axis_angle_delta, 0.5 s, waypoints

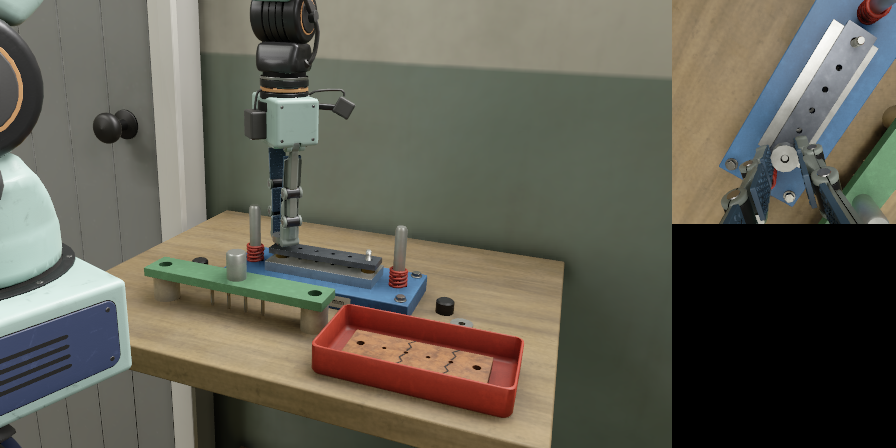R 446 59 82, 1 0 -100, -43 -90 0, 25. Base. Camera -134 -499 355, 74 59 -31, 63 -77 3

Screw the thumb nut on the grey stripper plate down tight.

position: -0.3 -0.2 0.0; rotation: 0.00 0.00 -1.00 63.3; gripper: 0.0
base: 0.0 0.0 0.0
